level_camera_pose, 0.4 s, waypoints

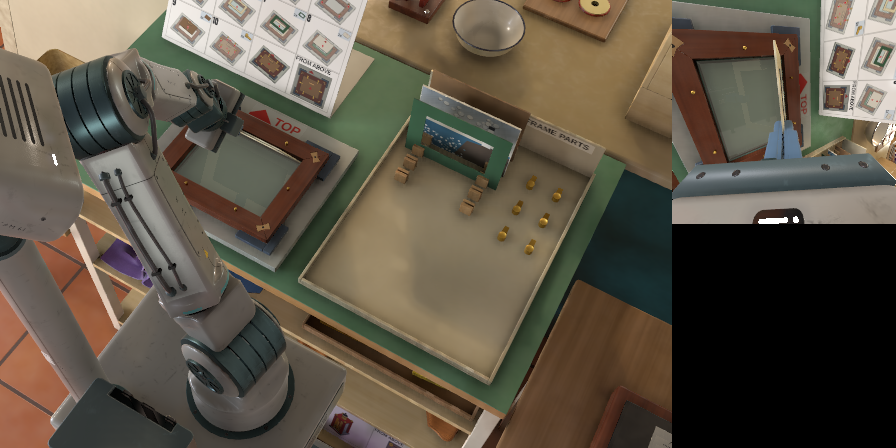R -135 1174 917, 26 86 43, 43 -50 75, 1. Base. Camera 1319, 3 85 52, 100 -4 0
R466794479526586543543450575001 B500500500

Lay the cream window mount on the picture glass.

R467794480525586544543450575000
